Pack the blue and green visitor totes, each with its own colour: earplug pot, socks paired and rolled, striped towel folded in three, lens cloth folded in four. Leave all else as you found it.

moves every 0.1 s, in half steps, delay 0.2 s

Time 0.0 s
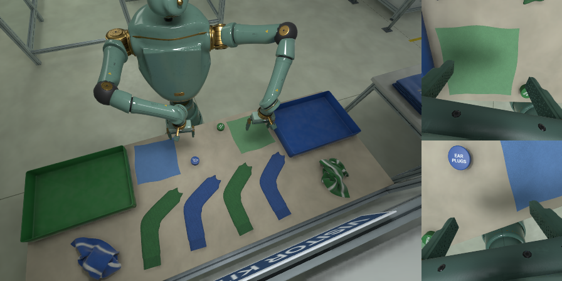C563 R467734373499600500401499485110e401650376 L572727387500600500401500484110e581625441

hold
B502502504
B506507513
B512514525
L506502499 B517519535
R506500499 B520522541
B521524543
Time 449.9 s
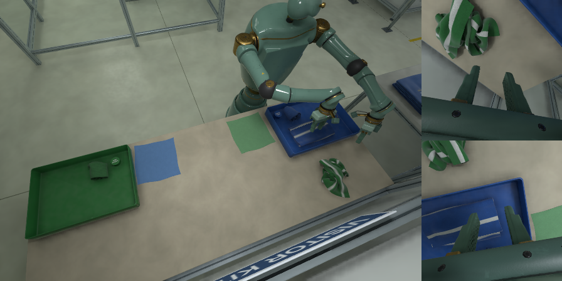C563 R649719381509597475406500466040e574674409 L709724368507593465572520566037e707681460

L497500485501534488500
L497500488500528490500
L497500490500518493500
hold
hold
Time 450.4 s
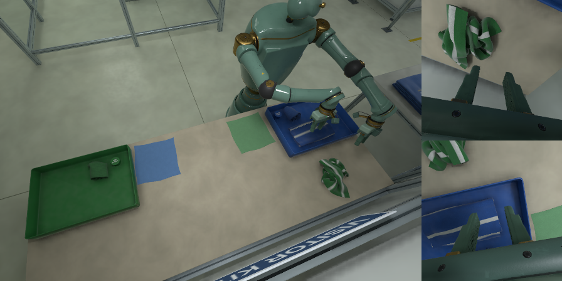C563 R649719381509597475406500466040e574674409 L708725364505593465590511542037e701679456

L500498503500500500500
hold
hold
R499498502e501508498 L500504500
Re500510497 L500510500e503520500
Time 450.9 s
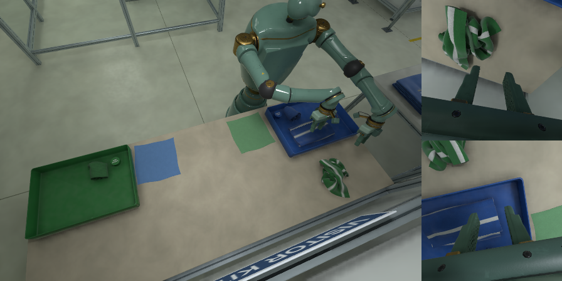C563 R649719381509597475406500466040e574674409 L708725364505593465591510540037e700679456

R500498500e499510494 L500518500e504532498
R500496500e499508492 L500524500e507540498
Re500510490 L499530502e510546497
Re500512487 L499534502e512552497
Re500514487 L500538500500502500500e512558497
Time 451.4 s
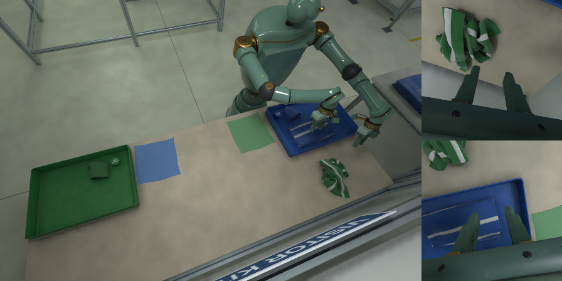C563 R649718381509597475406500466040e574676408 L708729364505594465591510541037e701685455

Re501516486 L500540500e514560495
Re501514486 L500542500e514560495
Re503514487 L499542502e514560495
Re501514488 L499540502e514560495
Re501514488 L499538502e514558495
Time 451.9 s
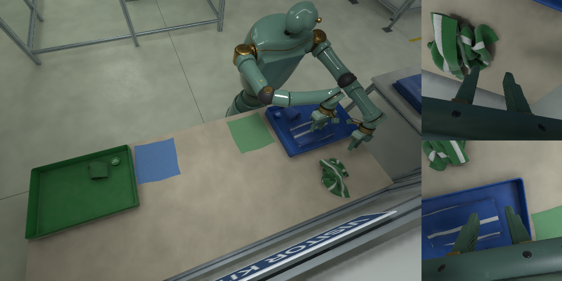C563 R649718381509597475406500466040e574680405 L708740364505594465591510540037e704700455

Re501512488 L500536500e514554495
Re501512488 L499532502e512552494
R499500502e502512491 L499526502e511544496
Re500508493 L499520502e508534496
R500500500 L499514502e505524496
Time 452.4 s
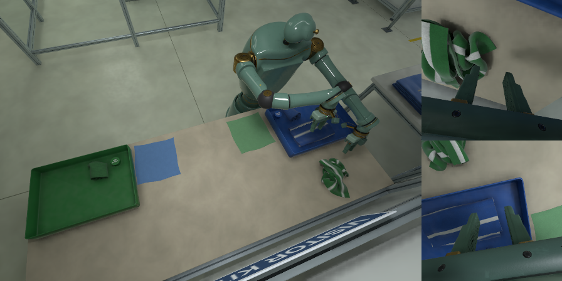C563 R649718381509597475406500466040e574683402 L708750364505593465591511540037e708715454

Le504514498
hold
hold
hold
L499500502
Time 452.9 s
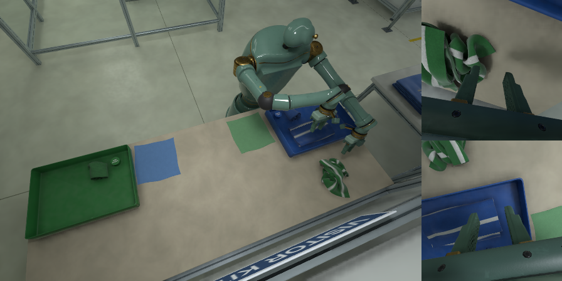C563 R649718381509597475406500466040e575684401 L708752364505593465591511540037e710720453

hold
R499500502 L500504500
L501518496
L502532491
L503544490
L504550488500498497500
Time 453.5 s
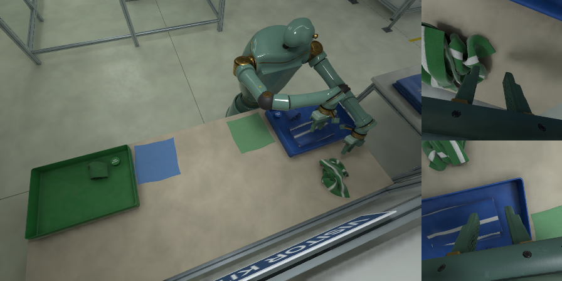C563 R649718381509597475406500466040e575684401 L708754363504593465591511540037e709720453

L503550487
L501544488
L497534490
L493526492
L492522494
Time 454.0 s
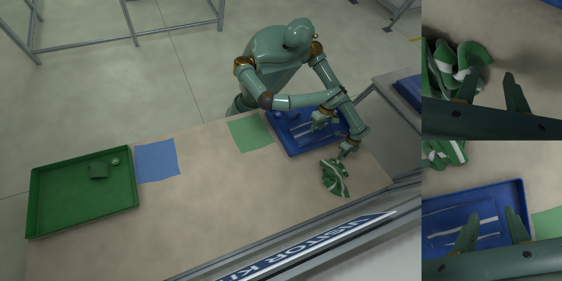C563 R649719381509597475406500466040e575684401 L709766360506594465591510541037e705723451

L495520496
L498516499
L500510500
hold
hold
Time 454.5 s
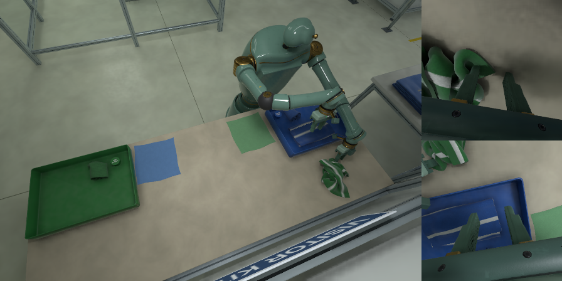C563 R649719381509597475406500466040e575684401 L708772358506593465591510541037e702724450

L497504500500500503494
L496504499
L494504498498502503495
L492504497498502503500
L492504497499500504494
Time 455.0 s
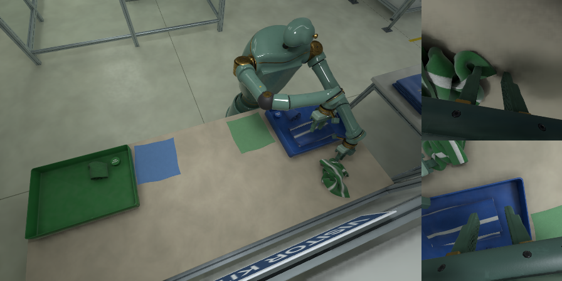C563 R649719381509597475406500466040e575684401 L708772358505593465591510541031e702724450

R500500500 L490504497499500504500
L491504498498500503494
L490504497498502503500
L492504497499502504495
L491504495499500504500
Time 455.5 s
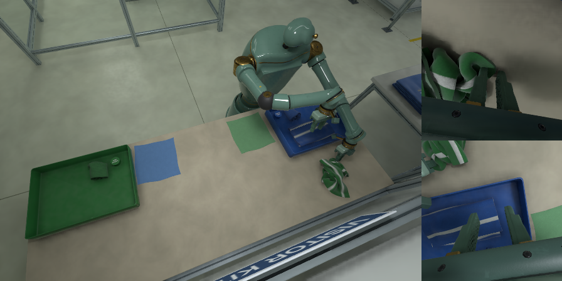C563 R649719381509597475406500466040e575685401 L707772358503593464591512540015e702725450

L494502498498500503497
L494502498498500503500
L496504499499500504497
L494504498
hold
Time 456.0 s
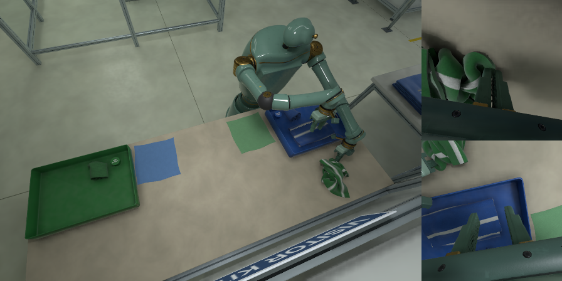C563 R649719381509597475406500466040e575685401 L705772357501593462591515539004e702725450

hold
hold
L499498502500500500504
L500494503
L502486504
L502480504
